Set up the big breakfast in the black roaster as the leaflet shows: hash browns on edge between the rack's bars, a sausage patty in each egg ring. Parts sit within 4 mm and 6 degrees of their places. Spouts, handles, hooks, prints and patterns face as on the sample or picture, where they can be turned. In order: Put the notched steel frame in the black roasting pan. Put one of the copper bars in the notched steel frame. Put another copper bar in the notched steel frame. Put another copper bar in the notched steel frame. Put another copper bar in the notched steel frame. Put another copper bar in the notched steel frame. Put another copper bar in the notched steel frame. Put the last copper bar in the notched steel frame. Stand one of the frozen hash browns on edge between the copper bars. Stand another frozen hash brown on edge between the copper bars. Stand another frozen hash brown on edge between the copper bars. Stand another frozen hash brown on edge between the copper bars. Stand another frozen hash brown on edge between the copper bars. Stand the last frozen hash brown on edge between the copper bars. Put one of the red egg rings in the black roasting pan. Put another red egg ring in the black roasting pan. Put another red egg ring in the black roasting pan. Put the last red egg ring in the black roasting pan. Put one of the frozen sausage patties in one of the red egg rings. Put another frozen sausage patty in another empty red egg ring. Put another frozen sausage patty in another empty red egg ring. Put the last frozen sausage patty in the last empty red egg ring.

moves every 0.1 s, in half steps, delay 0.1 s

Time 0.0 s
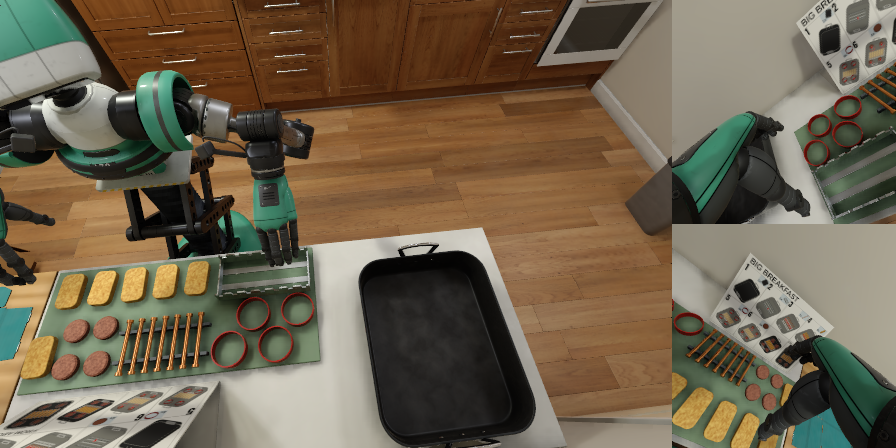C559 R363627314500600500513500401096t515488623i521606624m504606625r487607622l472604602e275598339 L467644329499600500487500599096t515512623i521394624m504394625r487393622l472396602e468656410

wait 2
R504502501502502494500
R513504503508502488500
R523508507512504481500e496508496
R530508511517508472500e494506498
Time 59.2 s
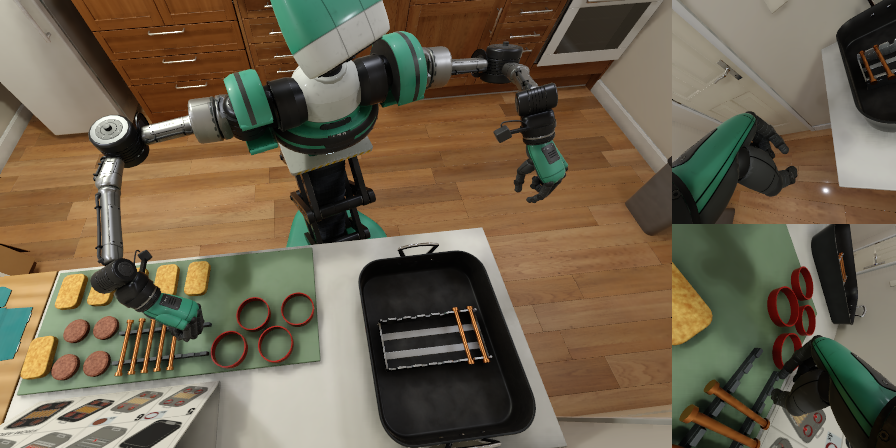C559 R408693289490587451598518511006t515531625i515562625m506543574r490540566l479540559e371634386 L612661369500600500446500584010t515471624i515436625m507456574r490460566l479461559e613641469

R445506499
R473502497
R490500499
hold
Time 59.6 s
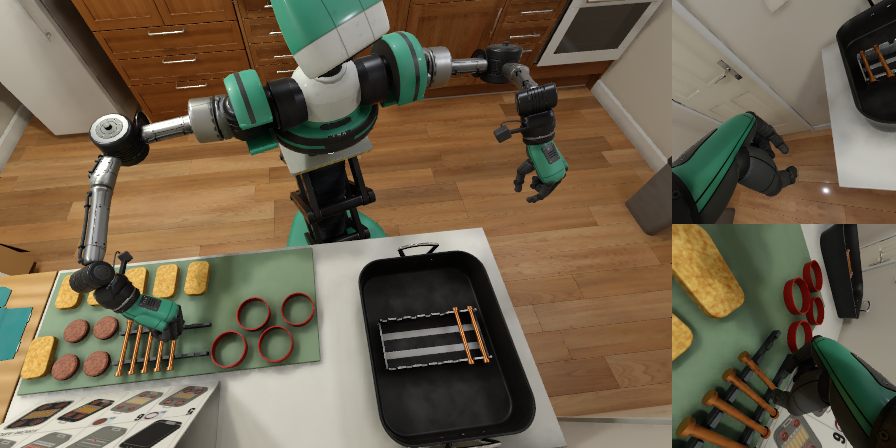C559 R398694289488586451597519511006t515531625i515562625m506543574r490540566l479540559e370635388 L612661369500600500446500584010t515471624i515436625m507456574r490460566l479461559e613641469

hold
R503504497499500501500
R502512494
R504520496
R503524497
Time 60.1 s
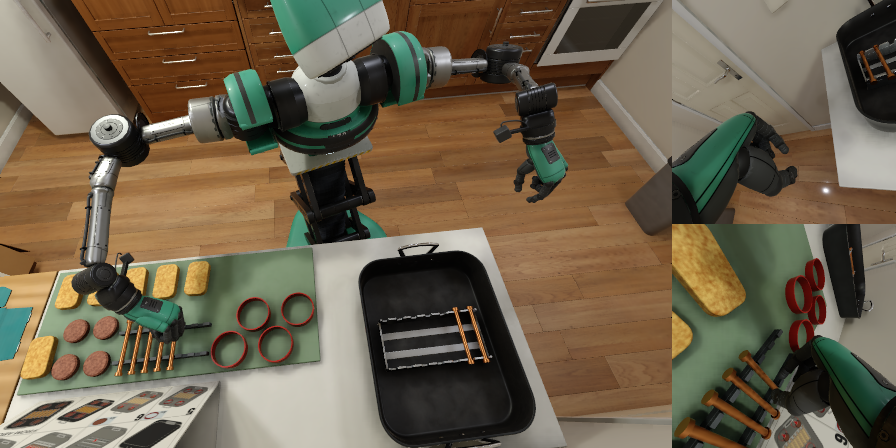C559 R398696288488586451597520511006t515531625i515562625m506543574r490540566l479540559e370635387 L612661369500600500446500584010t515471624i515436625m507456574r490460566l479461559e613641469

R501524499
R500522500
R499518501
R500516500
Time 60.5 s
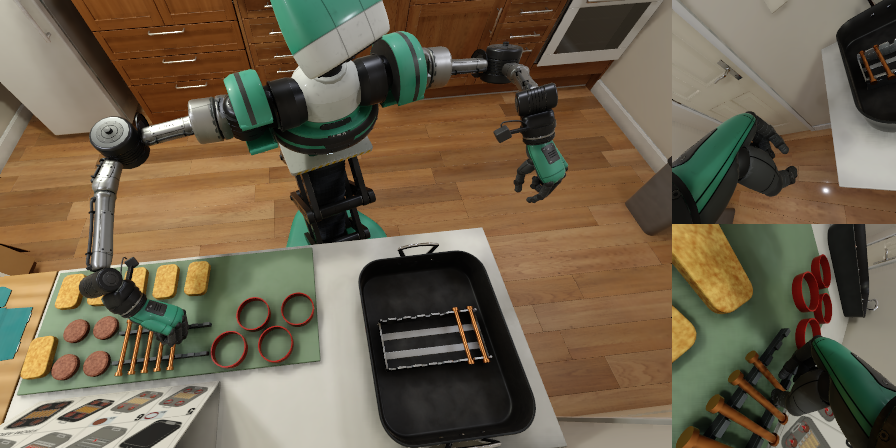C559 R398700287488586451597520511006t515531625i515562625m506543574r490540566l479540559e371635386 L612661369500600500446500584010t515471624i515436625m507456574r490460566l479461559e613641469

hold
hold
hold
Rt500507499i500496500
hold
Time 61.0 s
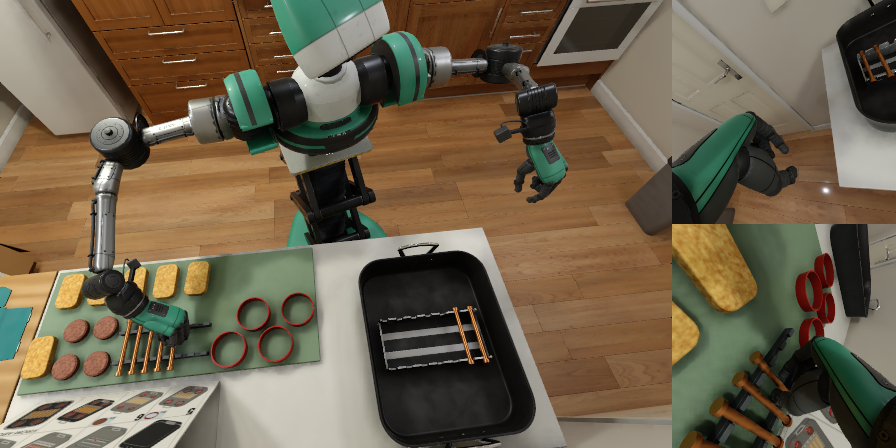C559 R398702287488586451597520511006t515532625i515562625m506543574r490540566l479540559e371635386 L612661369500600500446500584010t515471624i515436625m507456574r490460566l479461559e613641469

Ri500496501
Rt500499500i500497500
Rt501503499i501496498r500500499
Rt501507498i501493497m500500497r500500497l500500498
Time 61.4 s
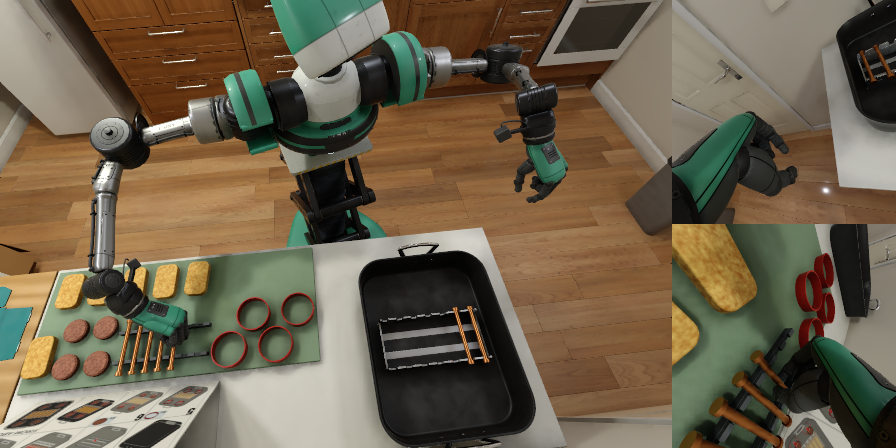C559 R398702287488586451597520511000t514535624i516558626m506543574r490540566l479540559e371635386 L612661369500600500446500584010t515471624i515436625m507456574r490460566l479461559e613641469

Ri501495498
Rt501508498m500500497r500500497l500500497
Rt501507498i501495498m500500497r500500497
Ri501494498m500500497r500500497l501501498
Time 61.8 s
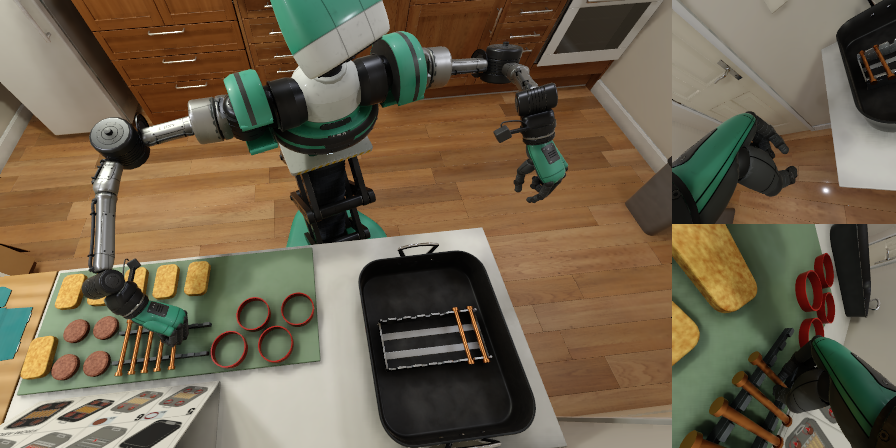C559 R398702287488586451597520511000t515537624i516558625m507544571r490540563l479540556e371635386 L612661369500600500446500584010t515471624i515436625m507456574r490460566l479461559e613641469

Rm500500497r500500497l501501498
R500498500
R500486500m500500497r500501498l500500498
R503472500
R520462502
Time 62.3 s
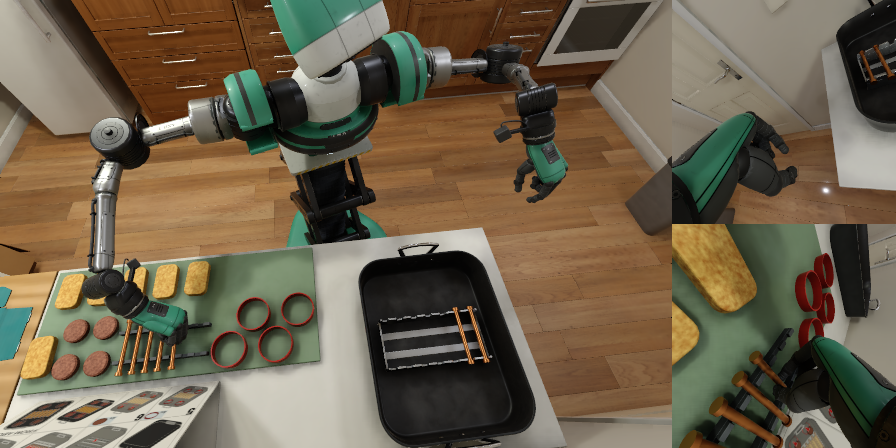C559 R398701287488586451597520511000t515537624i516558625m507544567r490540559l479541554e371635386 L612661369500600500446500584010t515471624i515436625m507456574r490460566l479461559e613641469

R541462502m500501499r499501499l500501499
R571466501
R598470501500500497500
R615476503
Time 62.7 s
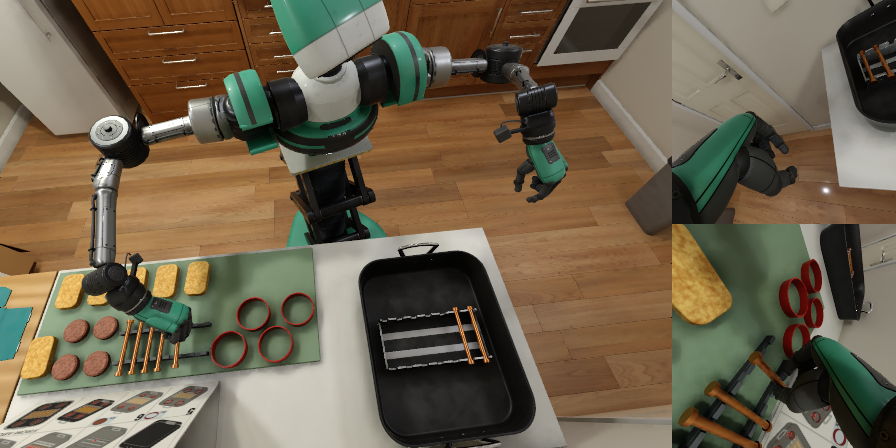C559 R406694288488586451597520511000t515537624i516558625m507545565r490541558l478541552e371635386 L612661369500600500446500584010t515471624i515436625m507456574r490460566l479461559e613641469

R618482503500500494500
R619484501501500493500
R619484501501500490500
R621486503501500490500
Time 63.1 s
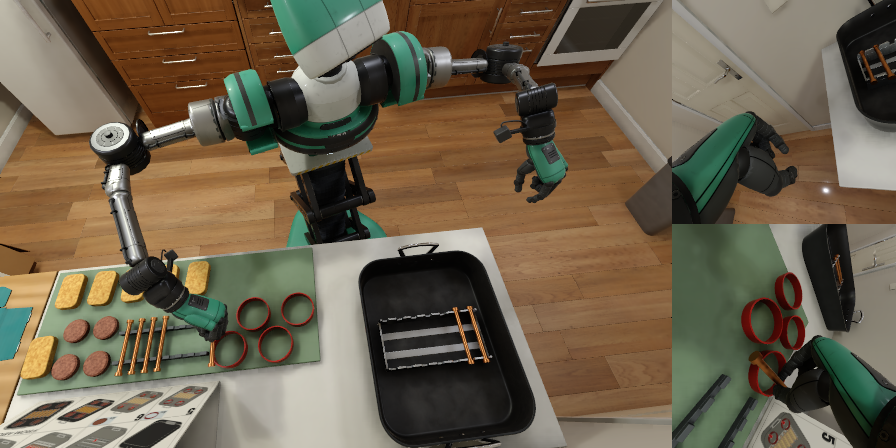C559 R429690288490587451598517511000t515537624i516558625m507545565r490541558l478542552e373635380 L612661369500600500446500584010t515471624i515436625m507456574r490460566l479461559e613641469

R621486503501500490500
R621486503501498490500
R618486503501498490500e535506446
R618486503501500490500
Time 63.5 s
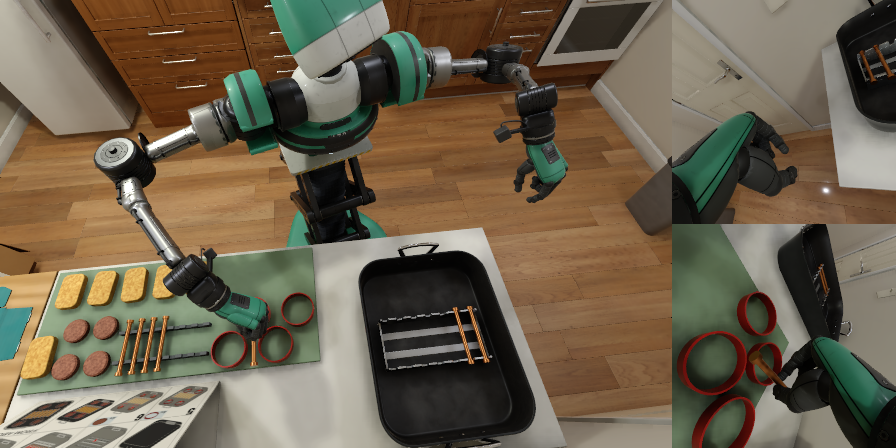C559 R454687289496588452599511511000t515537624i516558625m507545565r490541558l478542552e378638370 L612661369500600500446500584010t515471624i515436625m507456574r490460566l479461559e613641469

R619486501501500490500
R621488503501500490500
R619486501499500489500
R618486503499500489500e561502447
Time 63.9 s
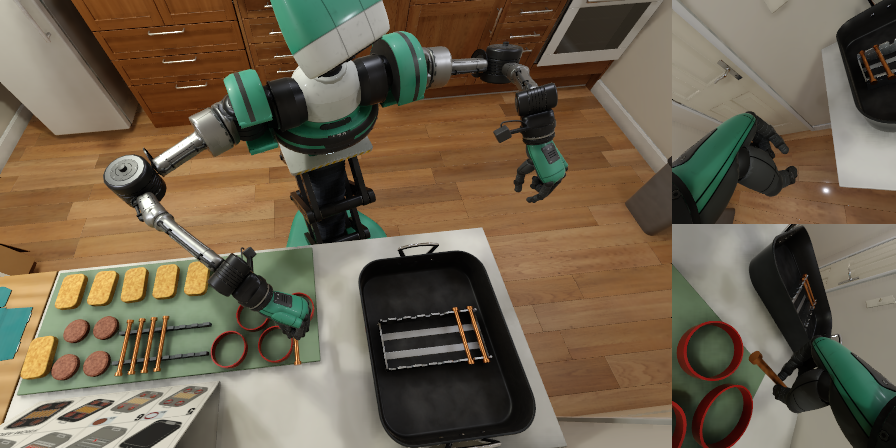C559 R478685289502588453599504512000t515537624i516558625m507545565r490541558l478542552e388639359 L612661369500600500446500584010t515471624i515436625m507456574r490460566l479461559e613641469

R618486503501500490500e569500446
R618486503500500492500e575502449
R618486503500500492500e575504454
R619486501499500489500e580502458
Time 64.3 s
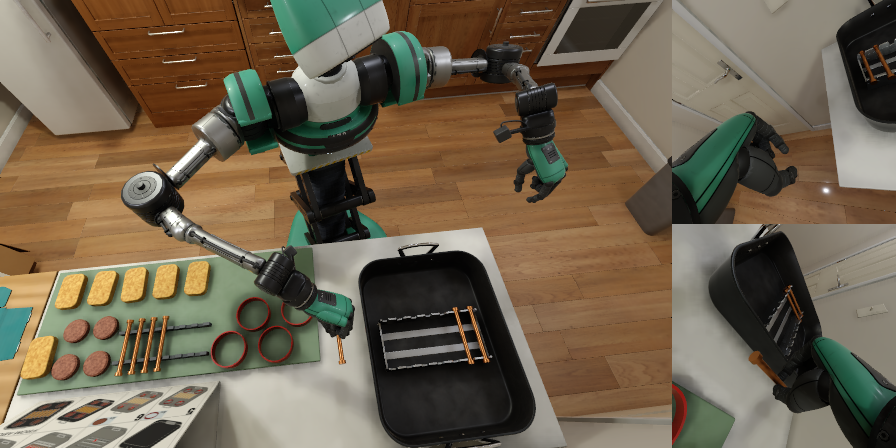C559 R502682290507588454599498512000t515537624i516558625m507545565r490541558l478542552e402640348 L612661369500600500446500584010t515471624i515436625m507456574r490460566l479461559e613641469

R619486501501500490500e587500462
R619488501501500490500e590502468
R619488501498500490500e593502473
R618492503498500490500e595506480
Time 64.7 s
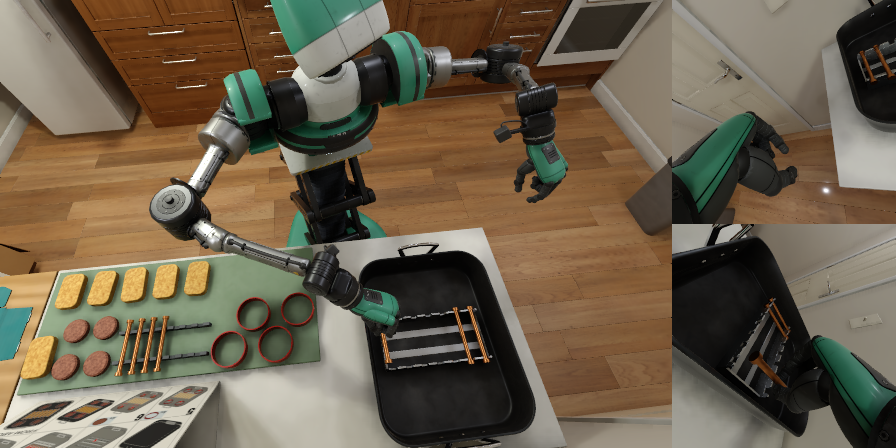C559 R527679290513588454599491511000t515537624i516558625m507545565r490541558l478542552e419640340 L612661368500600500446500584010t515471624i515436625m507456574r490460566l479461559e613641469

R618496503501500490500e597506487
R613510502501500490500e599512494
R606528501501500490500e595520501
R585546501500500492500e577528507
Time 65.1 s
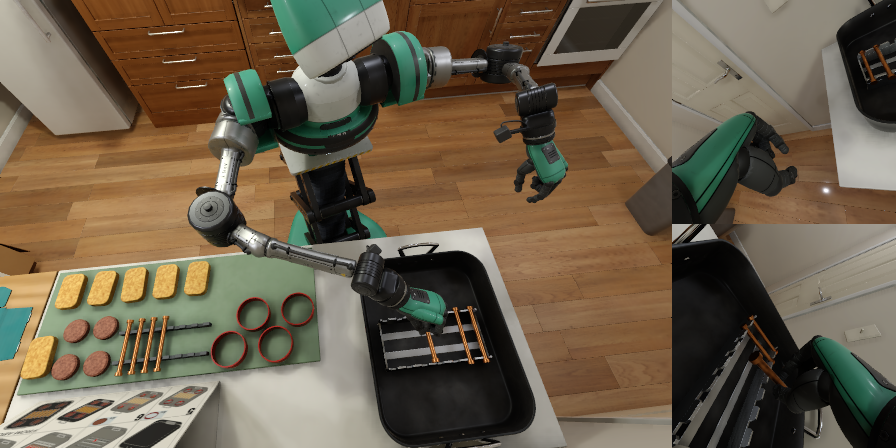C559 R551679291518587455598485511000t515537624i516558625m507545565r490541558l478542552e439641337 L612661369500600500446500584010t515471624i515436625m507456574r490460566l479461559e613641469

R561558501500500492500e556532509
R533558499498500493500
R513546498
R500528500
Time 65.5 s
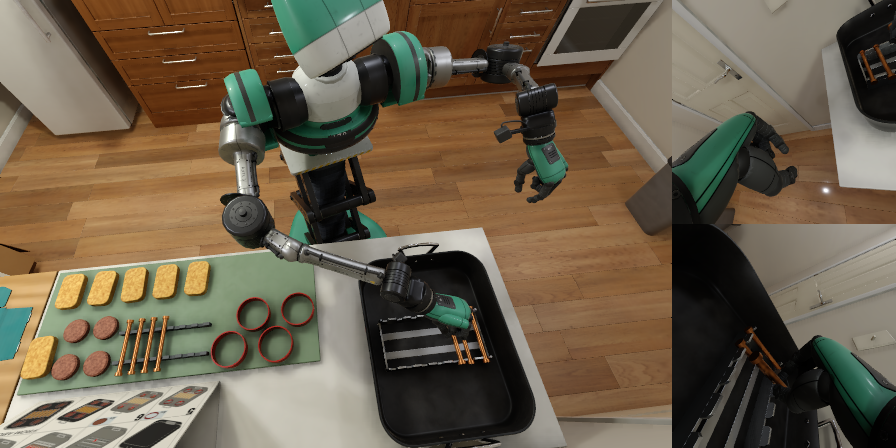C559 R565689292523587455597480511000t515537624i516558625m507545565r490541558l478542552e452647339 L613661369500600500446500584010t515471624i515436625m507456574r490460566l479461559e613641469

hold
hold
hold
R499506501501500499500
R499510501503502497500
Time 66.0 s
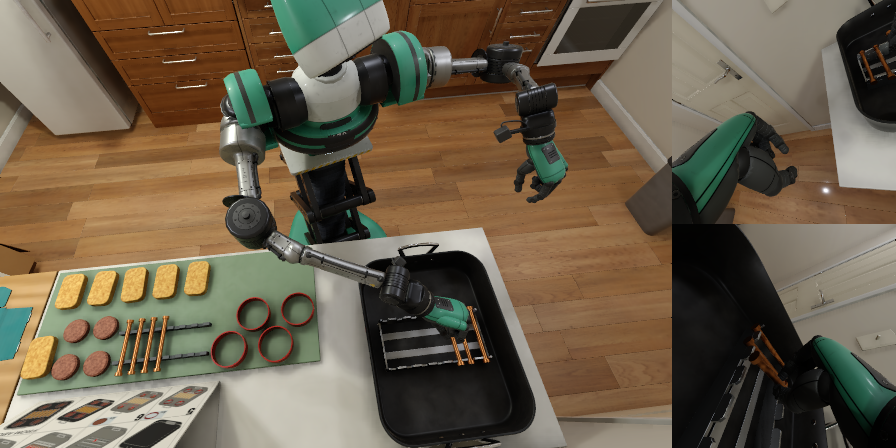C559 R565693292524586455597479511000t515537624i516558625m507545565r490541558l478542552e452649339 L612661369500600500446500584010t515471624i515436625m507456574r490460566l479461559e613641469

R497514503503504497500
R499514501501504499500
R499518501
R500516500
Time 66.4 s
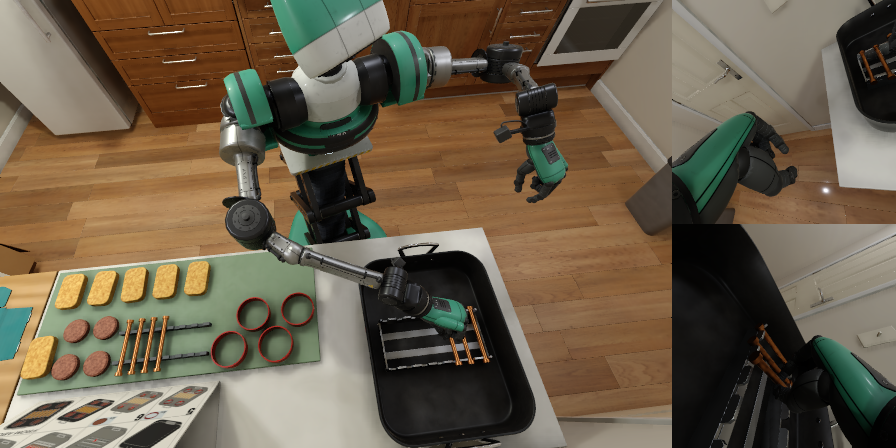C559 R565696292524586456597478509000t515537624i516558625m507545565r490541558l478542552e452650340 L612661369500600500446500584010t515471624i515436625m507456574r490460566l479461559e613641469

R500514500
R500512500t500505499i500495499r500501500
Rt500502500i500498500
Rt500499500i500501500r500499500
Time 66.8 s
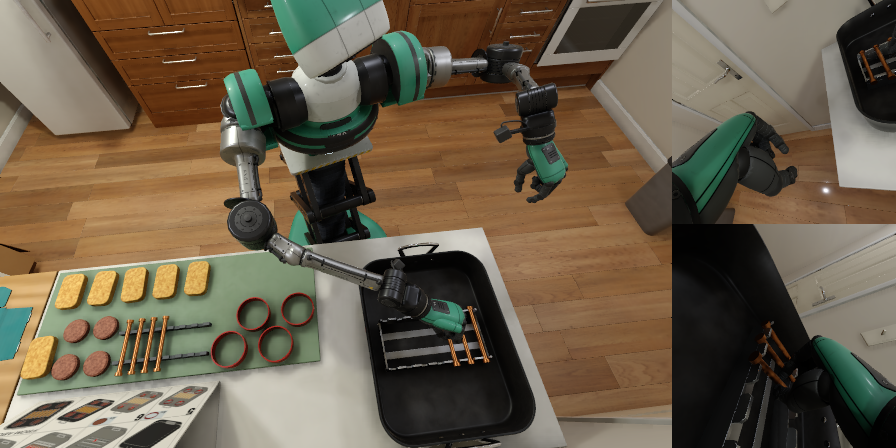C559 R565699292524586456597478509000t515537624i516558625m507545565r490542558l478542552e452652340 L612661369500600500446500584010t515471624i515436625m507456574r490460566l479461559e613641469

Rt500499500r500499500
Rt500498499i500502499
Rt500498500
hold
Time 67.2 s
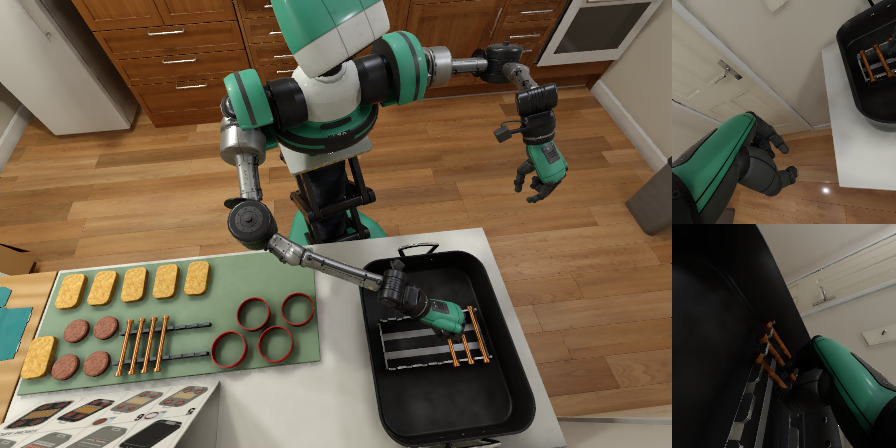C559 R565699292524586456597478509002t515536624i516560625m507545565r490541558l478542552e452652340 L612661369500600500446500584010t515471624i515436625m507456574r490460566l479461559e613641469

Rt501498500m500500502r500500502l500499502
Rt501498500i500501501r500499504l500498504
Rm500498505l500500503
Rm500499504l500500503
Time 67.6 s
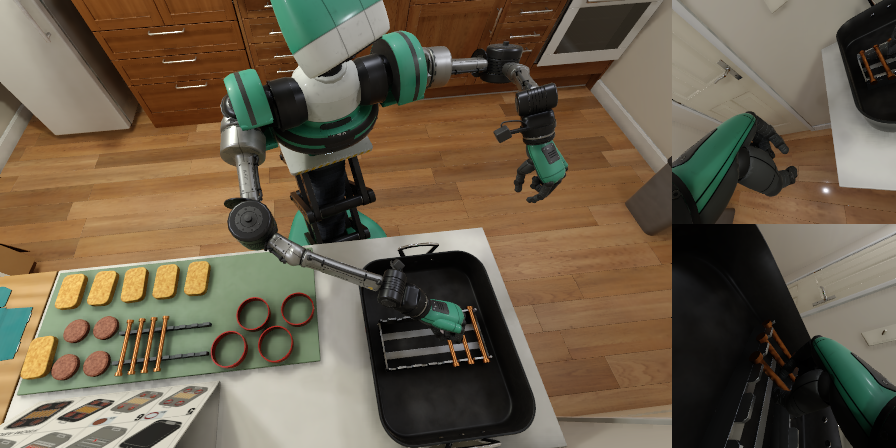C559 R565699292524586456597478509005t515533624i516562625m507544567r490540561l478540555e452652340 L612661369500600500446500584010t515471624i515436625m507456574r490460566l479461559e613641469

Rt500499500r500500502
Rm499500502r500500502l500500502
Rm499500502r500500502
R499492501m500500502r500500502
R500478500m500500502r500500502
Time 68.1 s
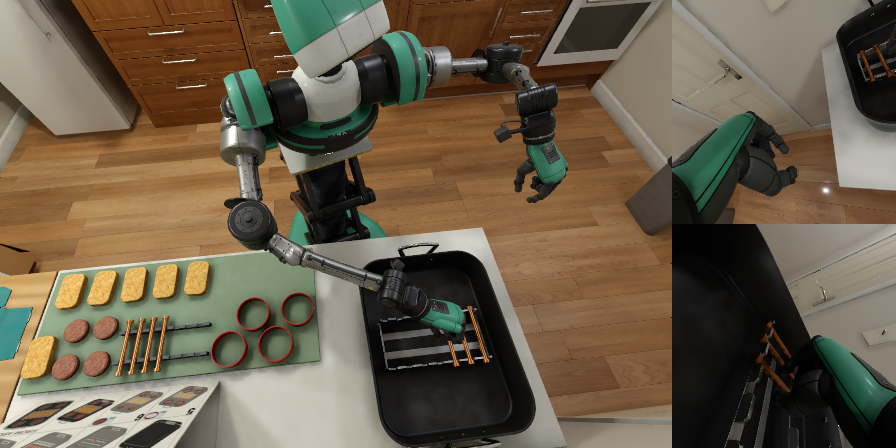C559 R565699292524586456597478509006t515532624i516562626m506543572r490540564l478541558e452652340 L612661369500600500446500584010t515471624i515436625m507456574r490460566l479461559e613641469

R499460499m500500502r500500502l501499501
R496446499
R482434500501502501500e480464490
R466424499l500499501
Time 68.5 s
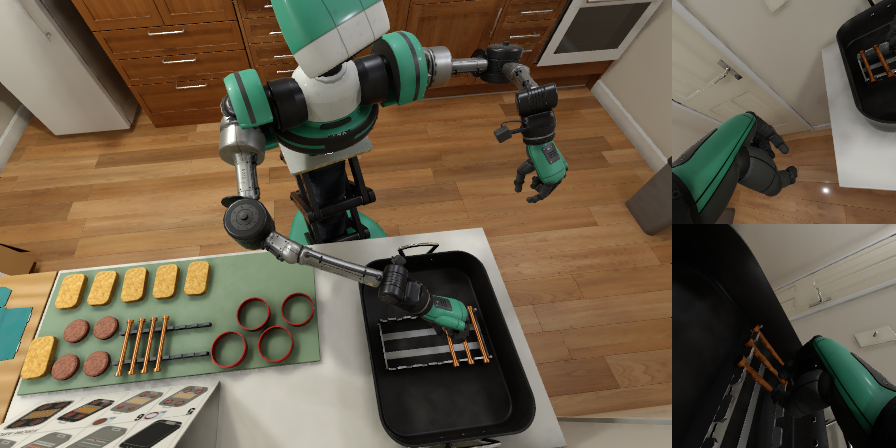C559 R564691292524586456597478509006t515532624i516562626m506543574r490540566l479540559e451649339 L612661369500600500446500584010t515471624i515436625m507456574r490460566l479461559e613641469

R442428499500500503500
R418442499499498504500m500500501
R398460498500500506500
R387480498500500506500
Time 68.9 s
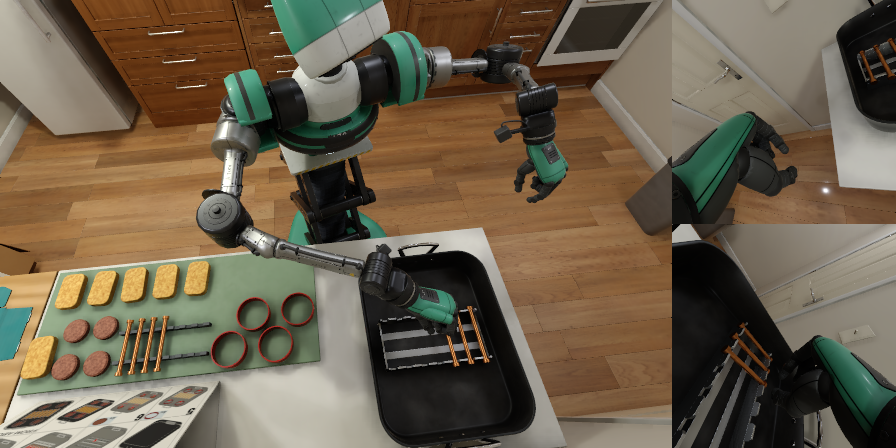C559 R551678292522587455598480509006t515532624i516562626m506543574r490540566l478539560e440643337 L612661369500600500446500584010t515471624i515436625m507456574r490460566l479461559e613641469

R382496497500500508500e402490514
R381510499499498510500e404492521
R381514499499498510500e405496528
R381516499500500508500e408500534
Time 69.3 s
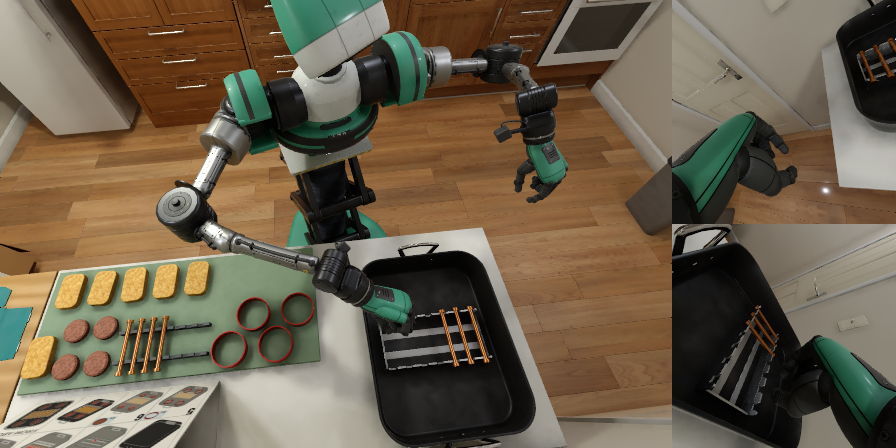C559 R528677291518587454598485509006t515532624i516562626m506543574r490540566l478539560e420641340 L612661369500600500446500584010t515471624i515436625m507456574r490460566l479461559e613641469

R381516499502500510500e416496538
R381516499501500511500
R381516499499498510500
R381518499500500508500
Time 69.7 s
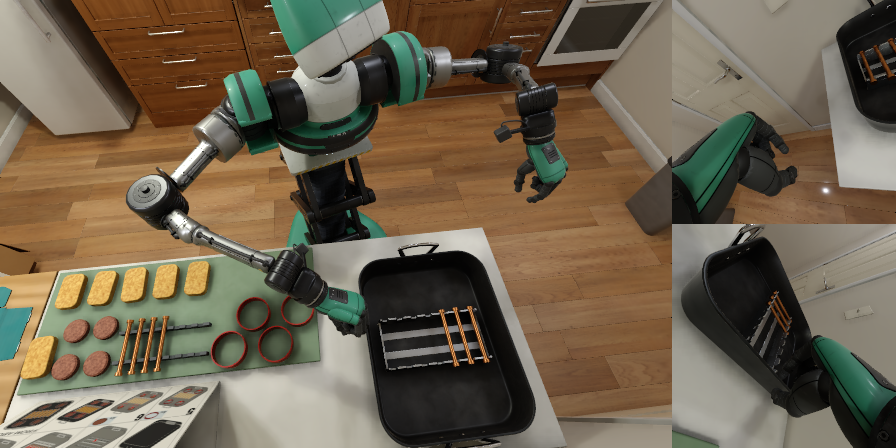C559 R504680290512588454599491509006t515532624i516562626m506543574r490540566l478539560e403640347 L612661369500600500446500584010t515471624i515436625m507456574r490460566l479461559e613641469

R381518499500500508500
R381516499499500510500
R382514497499498510500
R382514497502500510500
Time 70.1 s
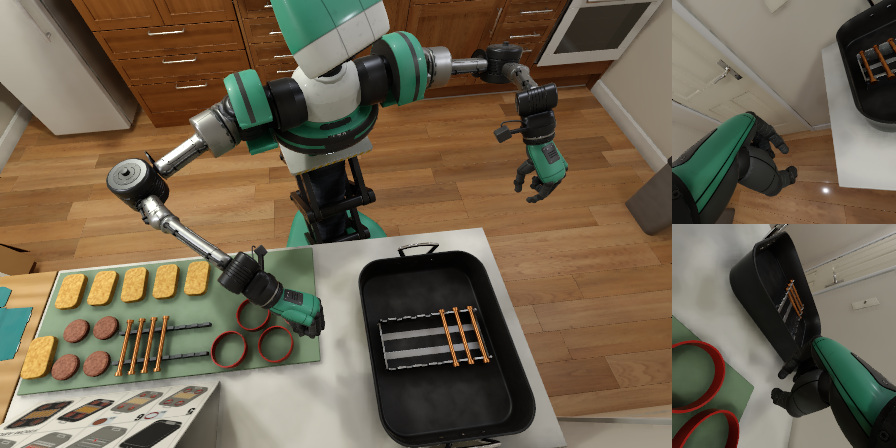C559 R480683290507588453599497510006t515532624i516562626m506543574r490540566l478539560e388640358 L612661369500600500446500584010t515471624i515436625m507456574r490460566l479461559e613641469

R384516498502500510500
R382516497499500510500
R381516499499500510500
R381514499499500510500
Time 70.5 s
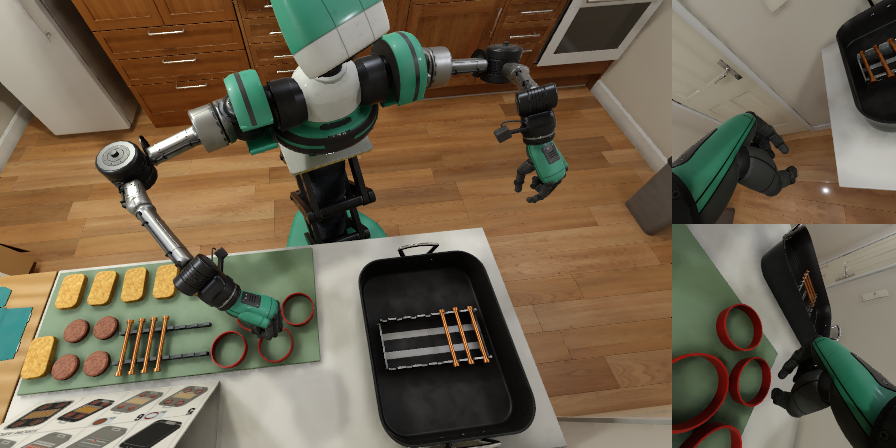C559 R456686289502588453599503510006t515532624i516562626m506543574r490540566l478539560e379638370 L612661369500600500446500584010t515471624i515436625m507456574r490460566l479461559e613641469

R384514498500500508500
R384514498500498508500
R382514497500500508500
R382514497499500510500
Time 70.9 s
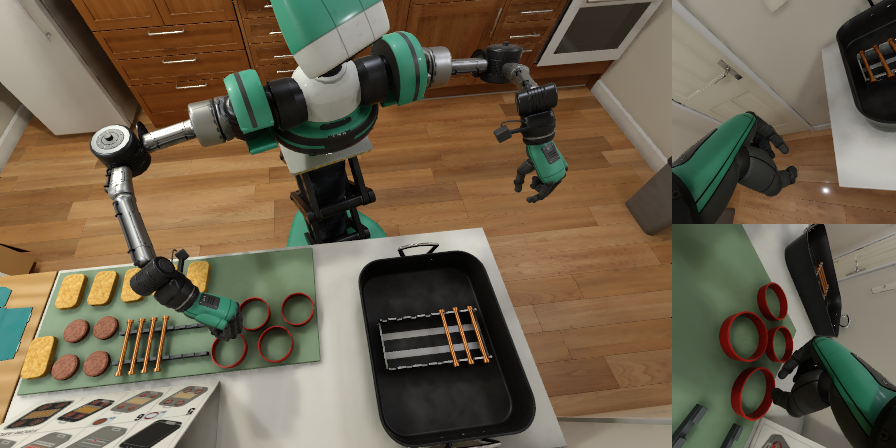C559 R432689289497588452599509511006t515532624i516562626m506543574r490540566l478539560e373635380 L612661369500600500446500584010t515471624i515436625m507456574r490460566l479461559e613641469

R382516497499500510500e486500531
R382516500499500510500
R387514498499500510500
R392512498500500508500
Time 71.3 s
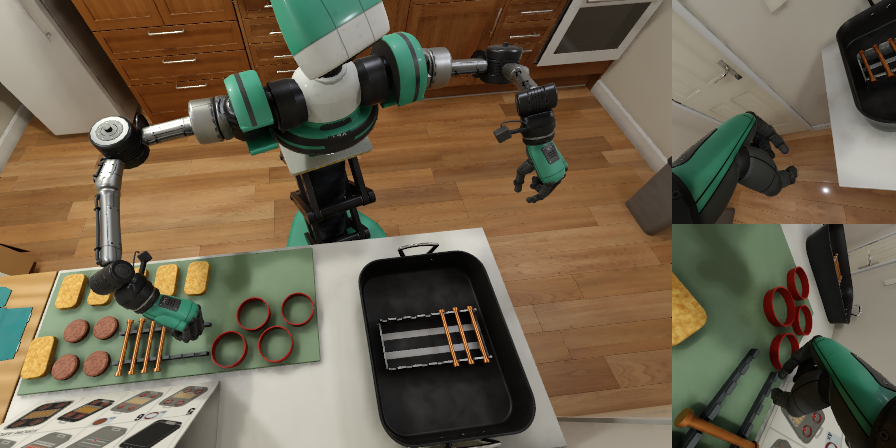C559 R408693288492587452598515511006t515532624i516562626m506543574r490540566l478539560e371635386 L612661369500600500446500584010t515471624i515436625m507456574r490460566l479461559e613642469

R411512498499500507500
R433508500
R460506500499500504500
R482502500
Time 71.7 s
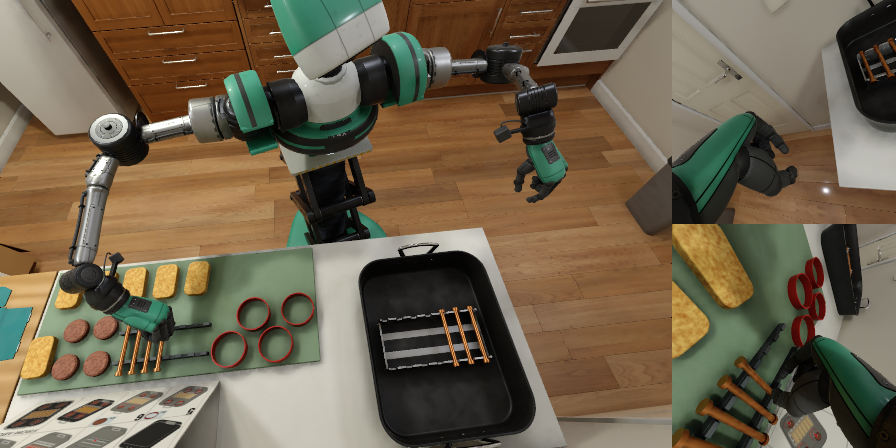C559 R391694288489586451598519511006t515532624i516562626m506543574r490540566l478539560e370634388 L612661369500600500446500584010t515471624i515436625m507456574r490460566l479461559e613642469

hold
hold
R503504497
R505508494500498500500
R504516493
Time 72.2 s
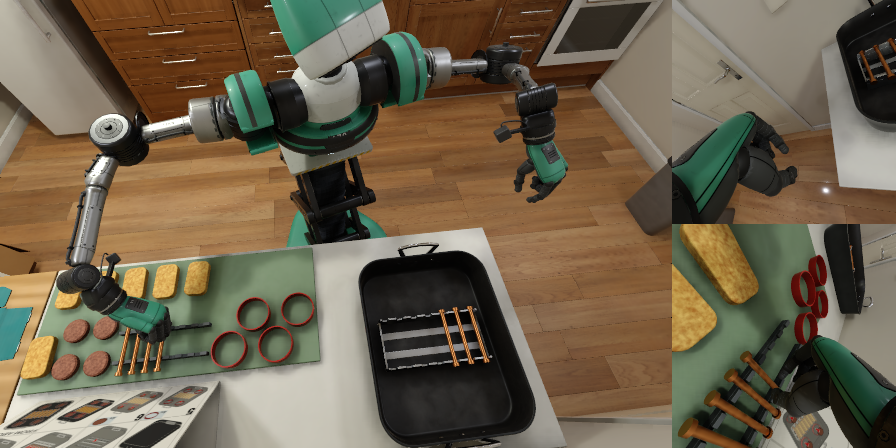C559 R390695288488586451597520511006t515532624i516562626m506543574r490540566l478539560e370634387 L612661369500600500446500584010t515471624i515436625m507456574r490460566l479461559e613642469

R502520494
R501522499
R501520501
R501518501
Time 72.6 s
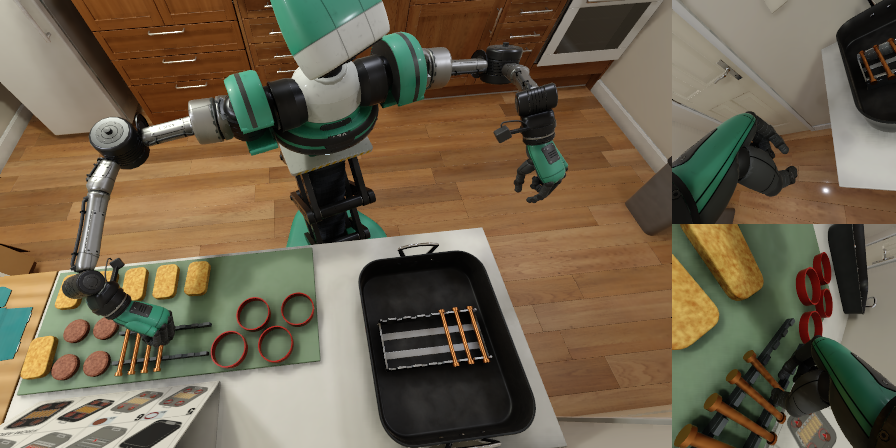C559 R391699287488586451597520511006t515532624i516562626m506543574r490540566l478539560e371635386 L612661368500600500446500584010t515471624i515436625m507456574r490460566l479461559e613642469

R500516500
hold
hold
hold
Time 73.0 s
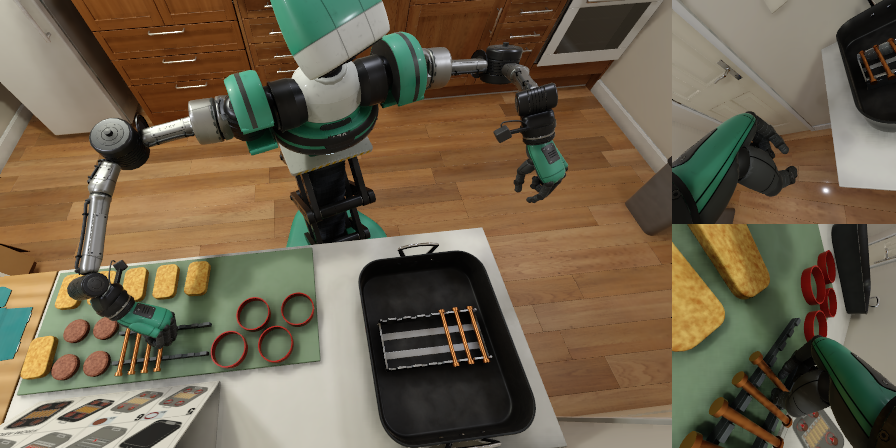C559 R391702287488586451597520511006t515532624i516562626m506543574r490540566l478539560e371635385 L612661369500600500446500584010t515471624i515436625m507456574r490460566l479461559e613642469

Rt500504500i500495500
hold
Rt500504500i500494500
Rt500504500i501494500
Rt500502499i501496498m500500499
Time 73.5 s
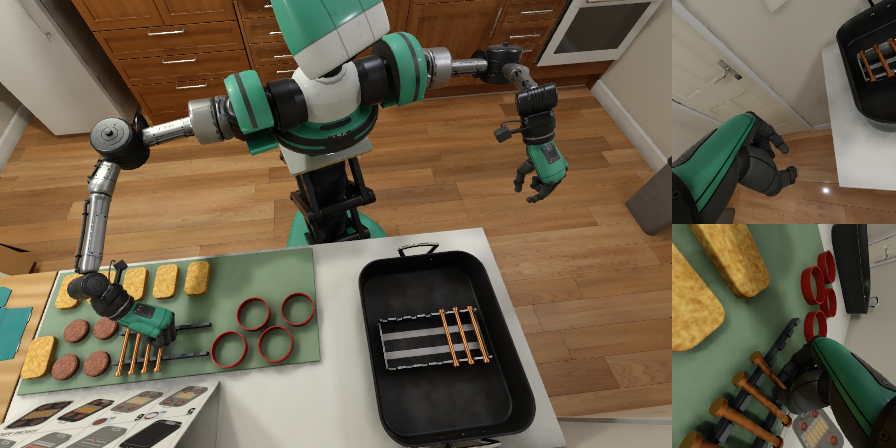C559 R391702287488586451597520511000t515535624i516557626m506543575r490540566l478539560e371635385 L612661369500600500446500584010t515471624i515436625m507456574r490460566l479461559e613642469

Rt500507498i501493497m500500497r500500498l501501498
Rr500500497
Rt501508498i501493498m500500497r500500497l501500497
Rm500500497r500500497l500500498
